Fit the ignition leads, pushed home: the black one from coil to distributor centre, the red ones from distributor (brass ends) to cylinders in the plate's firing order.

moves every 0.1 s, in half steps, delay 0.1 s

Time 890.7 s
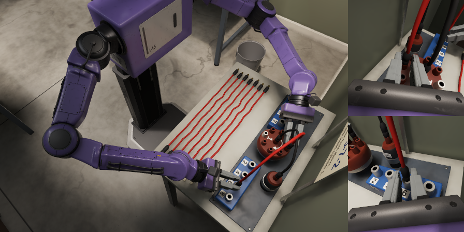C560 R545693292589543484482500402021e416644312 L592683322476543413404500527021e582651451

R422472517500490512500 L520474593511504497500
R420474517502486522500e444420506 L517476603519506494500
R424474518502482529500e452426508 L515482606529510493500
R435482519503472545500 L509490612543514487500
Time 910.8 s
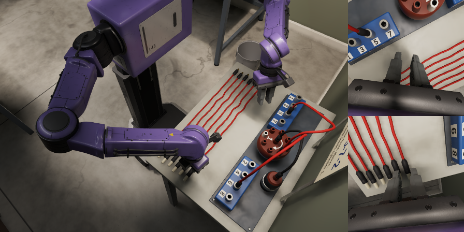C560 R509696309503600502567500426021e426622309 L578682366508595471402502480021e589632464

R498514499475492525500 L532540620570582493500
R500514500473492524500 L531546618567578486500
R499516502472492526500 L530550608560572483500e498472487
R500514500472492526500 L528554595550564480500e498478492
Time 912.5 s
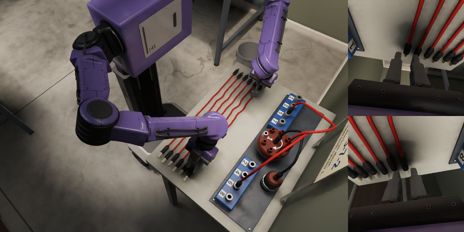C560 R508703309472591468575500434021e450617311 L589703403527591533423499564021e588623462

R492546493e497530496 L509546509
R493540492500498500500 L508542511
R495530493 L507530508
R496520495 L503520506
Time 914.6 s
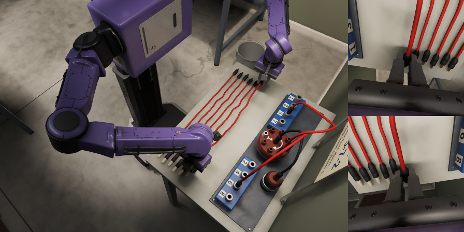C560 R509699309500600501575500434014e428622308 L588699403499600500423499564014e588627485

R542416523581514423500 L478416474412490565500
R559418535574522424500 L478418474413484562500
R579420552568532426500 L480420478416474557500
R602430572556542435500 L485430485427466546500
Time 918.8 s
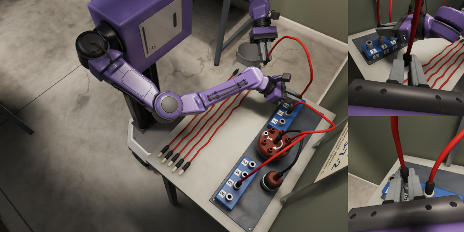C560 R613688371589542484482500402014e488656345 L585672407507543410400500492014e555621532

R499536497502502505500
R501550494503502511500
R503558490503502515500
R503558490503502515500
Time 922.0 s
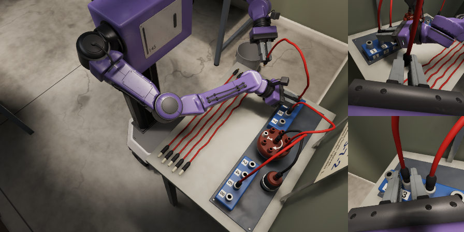C560 R613693371589543484482500402021e488659347 L585672407507543410400500492014e553629533

R493496501 Le487542502
R480490503 L499500497
R457484504 L500500488500498500500
R428476506501498503500 L500500475500494500500
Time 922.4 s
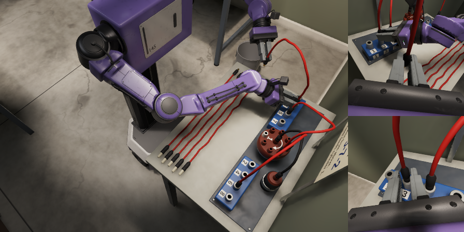C560 R612693371589543484482500402021e487659346 L585672407507542410400500492014e551635534

R399472497501492510500 L499500456500492500500e545488477
R376470484502486522500 L499500436500488500500e567486457
R363474466502478533500 L499500419500486500500
R360480451503472545500 L499498410500484500500
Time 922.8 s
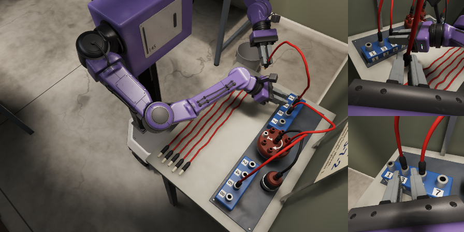C560 R599689371588546487485500401021e479657334 L585672402510543410401500489014e557634530

R360486435501466553500 L501498407500484500500
R358492422498460563500e407408417 L504498406499484497500
R354496413494454570500 L505498404499482497500
R351500406491452575500 L502496401498482499500
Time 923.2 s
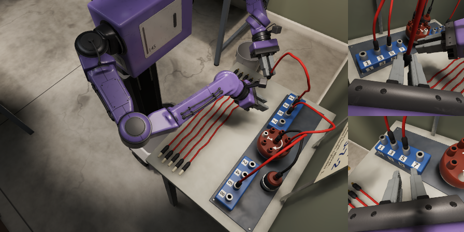C560 R579686364576564498499499400021e464645318 L585673389516543411402500482014e572629517

R351502402488450576500 L500496400497482501500
R349504401484448575500 L500496400497482501500e557466372
R350508399477448574500 L501498402497482501500
R348514398471448573500 L504500402498484499500
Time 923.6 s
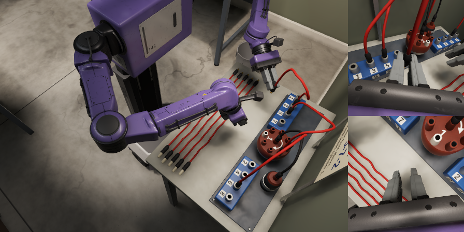C560 R552687347540591510528498404021e453630311 L585672372526543413404500472014e584622498

R349518397465450572500 L505502400500484500500
R351526398461450567500e487440502 L509506396500486500500
R357534399458452564500 L517508391500486500500
R368542407458458557500 L526512391500490500500
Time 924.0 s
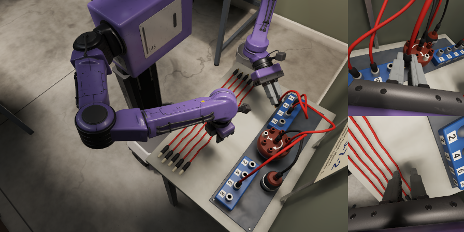C560 R528690331501600498555498416021e448619311 L586673355533542416407500463014e588618477

R387548420461464547500 L532516392500492500500
R413548438469472535500 L535520403
R439544457478480524500 L534522418
R464534474485488515500 L527520439
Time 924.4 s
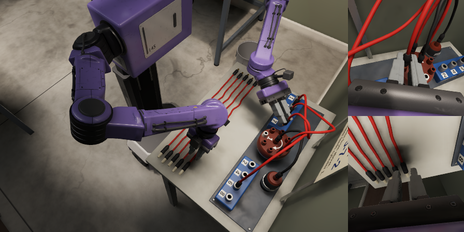C560 R509697318477594476572500430021e447614311 L590675338537542417409500459014e588619458

R482524488 L519514460
R493514496 L512510479
hold
hold
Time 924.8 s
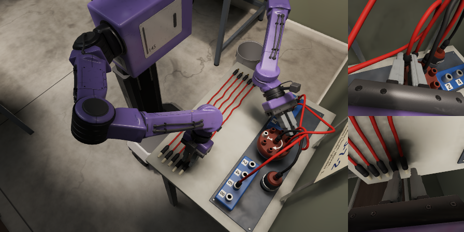C560 R505702315472591469575500434021e448614311 L594678329538542418409500459014e586621451

hold
L501506498
R500500500500498500500 L501512498
L501520498
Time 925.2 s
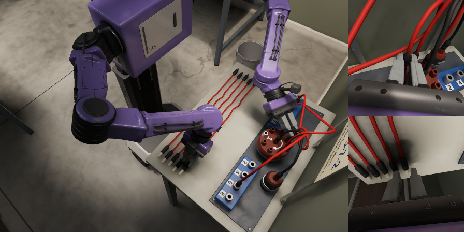C560 R505702315472591468575500434021e448614311 L594678329538542418409500459014e586622451

L500526500
L502538501504500502500
L504548500507500504500
L504556500510498508500
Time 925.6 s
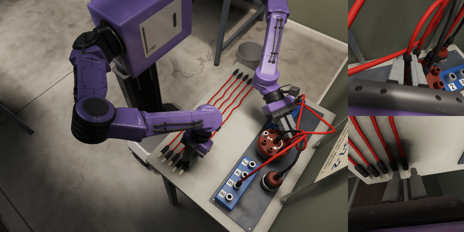C560 R504702315472591468576500435021e448614311 L594682329537542418409500459014e586624450

L504556500510498508500
L504550500
L504546500
R507504492 L503524499507500504500
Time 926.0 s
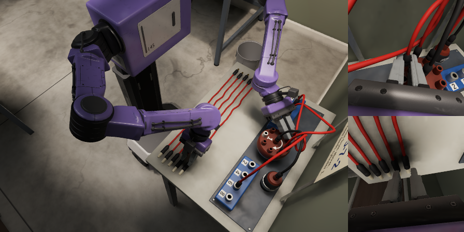C560 R504702316473591468576499435021e448614311 L594683329538542417409500458014e586626449

L500500500502500501500
L500494500
hold
hold
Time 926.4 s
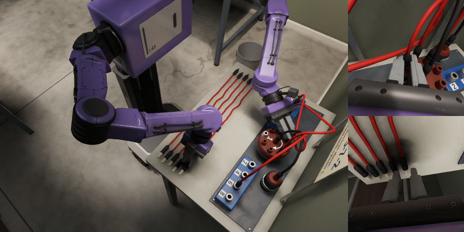C560 R505702315472591468576500435021e448614311 L594683329538542418409500458014e586626450

hold
hold
hold
L500500500
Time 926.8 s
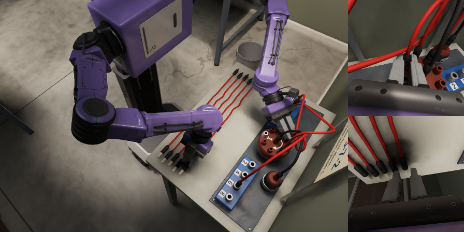C560 R505702315472591468576500435021e448614311 L594683329538543418409500458014e586625450

hold
hold
L500500500500500500500
hold
hold
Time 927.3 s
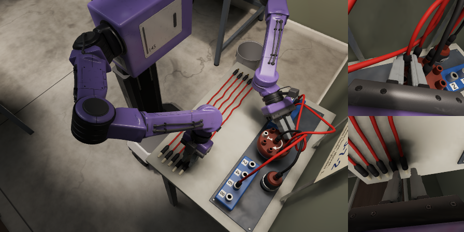C560 R505702315472591468576500435021e448614311 L594683329538543418409500458014e586625449

hold
hold
L500500500500500500510
L500500500500500500507
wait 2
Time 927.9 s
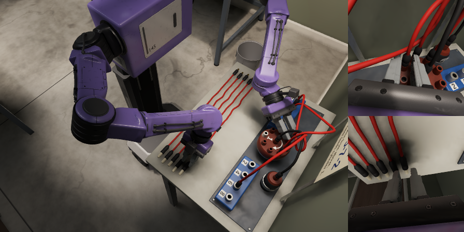C560 R505702315472591468576500435021e448614311 L594683329538543418409500458021e586625449

L498500504
L493494512498500499500
L488488526
L477480551500502500500
L468474578506506501500
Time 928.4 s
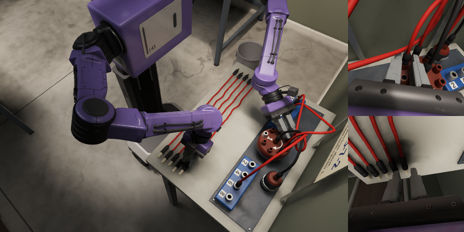C560 R505702315472591468576500435021e448614311 L593682330538543418409500458021e586625451

L462474611521516507500
L462476627533524511500
L468484612538528514500
L477494588538528514500e476392553
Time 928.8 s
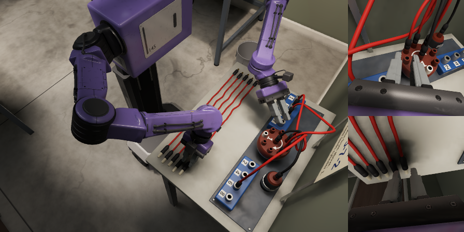C560 R505702315472591468576500435021e448614311 L588678345532550419407501464021e588617464

L485502565534526512500e466388516
L492504555535526510500e455380494
L498502554534524509500e450386484
L502500551533522507500e454410484
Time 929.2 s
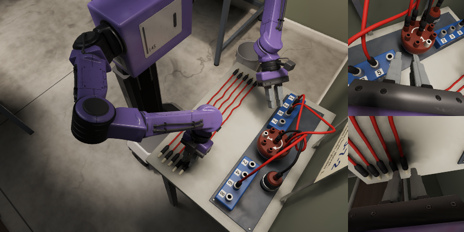C560 R505702315472591468576500435021e448614311 L585678358516567428402501479021e584600471

L503500549532522504500
L500504546533524502500
L497508546535526503500
L496512553539528503500
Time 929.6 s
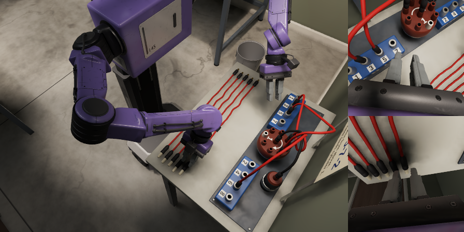C560 R504702315472591468576500435021e448614311 L585679366506579440400501491021e579590470

L494516570552538501500
L493522587566548495500
L492530603576556490500
L493536608580560483500
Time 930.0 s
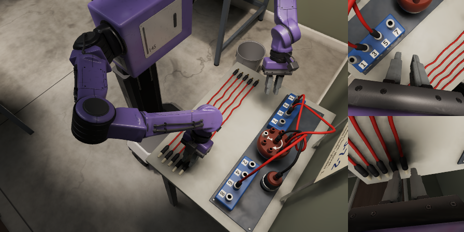C560 R505702315472591468576500435021e448614311 L585681377497593462401501510021e580592472

L497542610580560475500
L498550608577558472500
L500556600567552469500
L501560590559546468500
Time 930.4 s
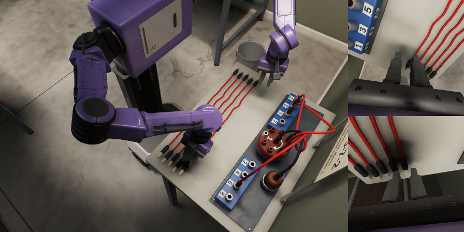C560 R505702315472591468576500435021e448614311 L584688394503600504409501542021e576587461

L502560572545536472500
L501558553533528477500
L501546532520518484500
L499534518e490508460
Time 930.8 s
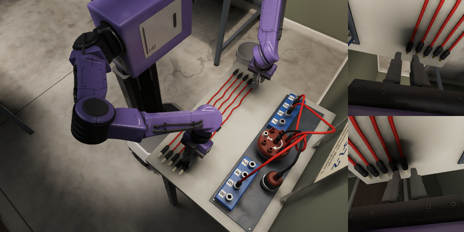C560 R505702315472591468576500435021e448614311 L584698406522593529421500561021e571585448

L501520507
L501510503501502498500
hold
L500500500
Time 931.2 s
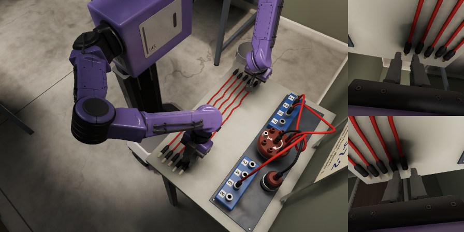C560 R505702315472591468576500435021e448614311 L584702408527591532424500565021e570586443

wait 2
R500506500 L500504500
R498514499 L501512503
R496528498 L503526504
R494540494 L505540507
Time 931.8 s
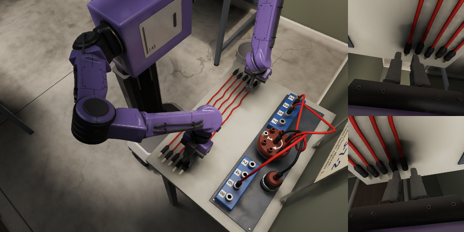C560 R505703315472591468576500435021e448615311 L584703409528591532424500565021e570587442

R492546493 L507546508
R493544492 L508544511500498500500
R493536492 L507536508
R494526494 L505524507
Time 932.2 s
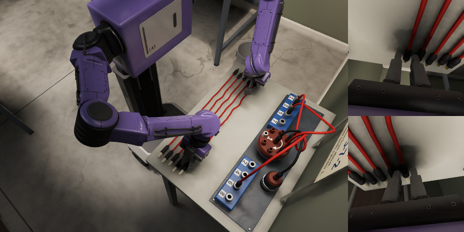C560 R504709314472591468576500435021e449618311 L585708409527591532424500565021e572591440

L503514504
hold
R498502499
hold
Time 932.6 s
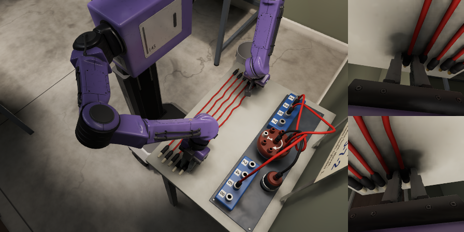C560 R503713313472591468576500435021e449620311 L586712410527591532423500564021e573593439

hold
R500500500500500500479 L500500500500500500479
hold
hold
hold
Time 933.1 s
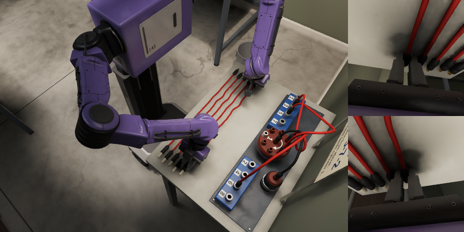C560 R503713313473591468576500435014e449620311 L586713411527591532423500564014e573593439

hold
Le524520527
Le545542552
Le559562571
L500500500500500500500e557572575
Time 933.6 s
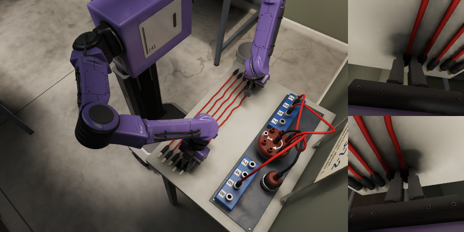C560 R503713313472591468576500435014e449620311 L586713410527591532424500565014e576595442

Le551580574
Le544584570
Le536586568
Le528586561
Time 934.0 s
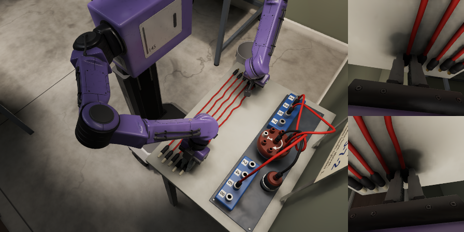C560 R503713313472591468576500435014e449620311 L586713410527591532424500565014e584607454

Re496510498 Le518568546
Re487520495
Re485532494
R500492500504500497500 L498492499496500503500
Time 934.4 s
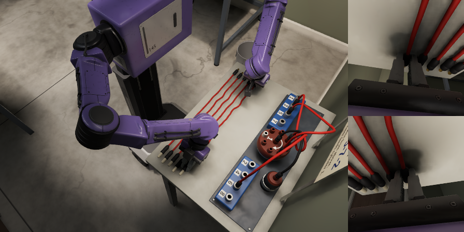C560 R503713313472591468576500435014e448621310 L586713411527591532423500564014e588619462

R500482500506500494500 L498482499493500505500
R504464502518500485500 L497464496482500515500
R506446506531500473500 L497446494469500527500
R511432508549502461500 L494432485453500540500
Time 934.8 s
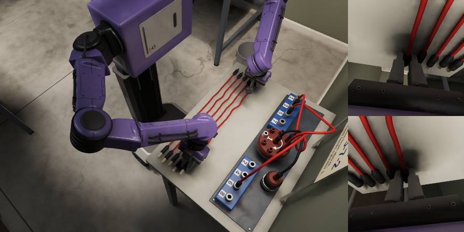C560 R503710313477593473576500435014e444623309 L586709410523593528424500564014e588618466

R517424511562502450500 L493424480438498550500
R523422513571504441500 L492422473427496558500
R529422514575504434500 L492422468421494561500
R533422514576508432500 L495422463418490562500
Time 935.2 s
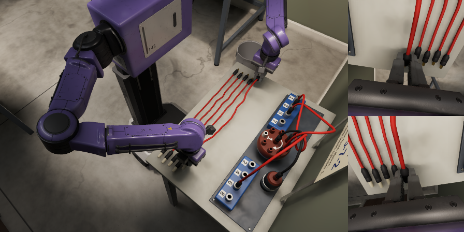C560 R506698315504600505575501434014e425624309 L585698407495600495423500564014e587620487

R539422512575512430500 L495422459418488562500
R543422510573518429500 L497422448418480558500
R548424508569526428500 L495424438418472553500
R552430501558540432500 L497430423421456543500
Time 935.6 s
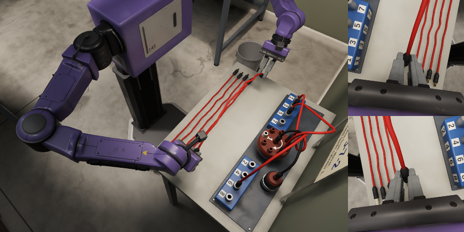C560 R512686318541581542571500429014e409628312 L583685400466581453419500558014e581625504

R555438491547554439500 L496440411431442535500
R545456488533554457500 L497458418451442523500
R533474486520544472500 L496474436470452513500
R522490489510534485500 L496486454483464506500
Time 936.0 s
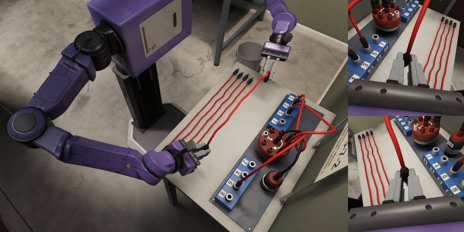C560 R520676317574552542550499413014e401631315 L583676387472552419406500533014e577628510

R518496492505526491500 L495494463492472502500
R516498493503524495500 L496496466495474502500
R516498493503524495500 L498494467495474502500
R514498492503524495500 L498496467495474502500
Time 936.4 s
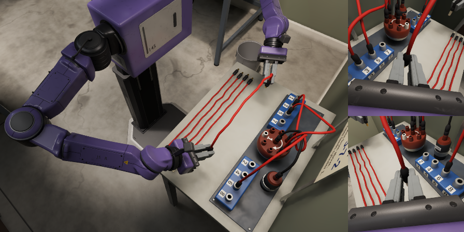C560 R523675315582547532536500407014e398631317 L582675381485548413401500517014e578628509

R514498492503524495500e495506504 L498494467493474501500
R515500490500522496500e496506503 L495496468496476500500
R515502490499522497500e502504501 L494494465496478500500
R516506488499522497500e503502499 L497494464497478501500
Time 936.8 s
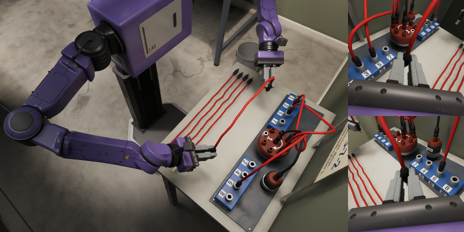C560 R525675313587544521524500403014e397632317 L582674376497545411400501503014e580626506

R516506491501522498500 L500494463497476501500
R516508488501522498500 L502494462496474500500
R516506488501522498500 L502494462496474500500
R516506488501522498500 L502494462496474500500
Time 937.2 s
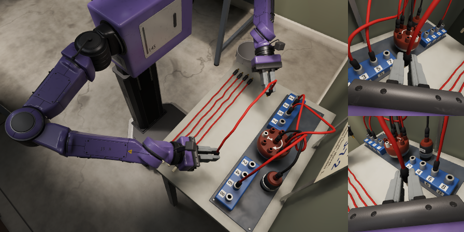C560 R528676311589544510512500401014e398632317 L581674370509544411400500491014e582630501

R516506491501522498500 L501494464496476500500
R522508489501522498500 L503496458497476501500
R533512486501522498500 L507500447498474499500
R543516480501522498500 L511502435498474499500
